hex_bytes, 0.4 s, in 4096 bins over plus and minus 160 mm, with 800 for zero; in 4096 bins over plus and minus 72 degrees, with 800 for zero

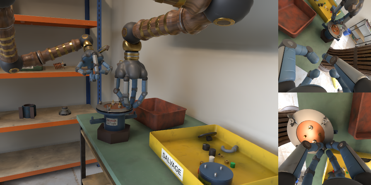R -28 244 871, 0 100 0, 97 0 -26, 20, tips 0 -19 179, 20 0 179, 0 20 179, -20 0 179. L -214 182 1138, 35 65 -68, 29 -76 -58, 14, tips 0 0 178, 34 0 132, 0 -34 132, -34 0 132. Base. Camera 401, 1 22 98, 100 -4 0

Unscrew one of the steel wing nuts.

8038028028017FF7A7FFF8008A07A570D8027708007097718EF7FF774800800800800800800EDA800800800800800800800800800800800800800800800
